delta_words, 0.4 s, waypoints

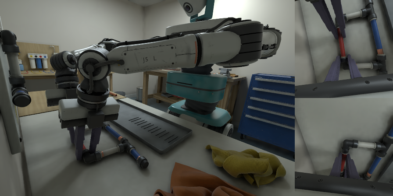R -218 263 401, 23 93 -28, 77 0 63, 14. L -162 263 334, -22 96 15, 78 8 62, 25. Base. Camera 282, 1 27 96, 100 -5 0

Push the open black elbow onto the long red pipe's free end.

R right 2 up 1 near 3 tipaway 0 close 14 L left 4 up 1 away 5 close 25
